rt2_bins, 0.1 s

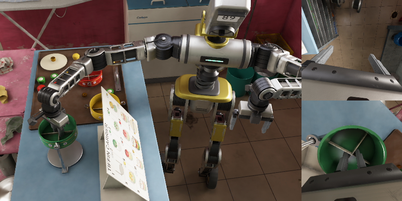R 421 -610 160, 0 -1 -100, -48 -88 1, 24. L 379 137 265, 0 0 -100, 0 100 0, 110. Base. Camera 1161 -170 1189, -68 -6 -73, -12 99 3

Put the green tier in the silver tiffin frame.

0 128 128 115 128 128 128 254 128 128 128 128 128 128 0 128 128 128
